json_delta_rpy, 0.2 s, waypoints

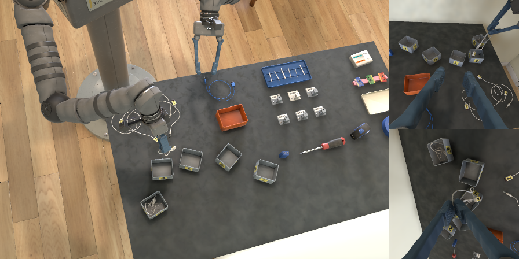R 655 -148 1036, 43 2 -90, -89 16 -42, 0. L 523 118 1097, 64 -46 -62, -59 -81 0, 36. Camera 941 -390 2226, -22 28 -93, 60 80 10

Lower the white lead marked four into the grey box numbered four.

{"right": {"position": {"x": 2.8, "y": -19.6, "z": -4.0}, "rotation": {"roll": 3.2, "pitch": 5.4, "yaw": -13.2}}, "left": {"position": {"x": -0.3, "y": 0.3, "z": 0.8}, "rotation": {"roll": -0.3, "pitch": -0.3, "yaw": 0.0}}}
